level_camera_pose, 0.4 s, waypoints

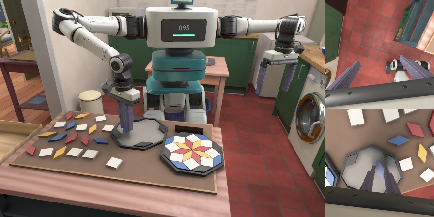R -139 491 756, 1 100 -1, -77 1 63, 28. L 476 378 881, -1 100 0, -96 -1 -29, 128. Base. Camera 545, 1 48 88, 100 -1 0
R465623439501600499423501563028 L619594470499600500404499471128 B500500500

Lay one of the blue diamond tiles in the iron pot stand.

R459625455500600500440500580023 L619595470500600500404500471128
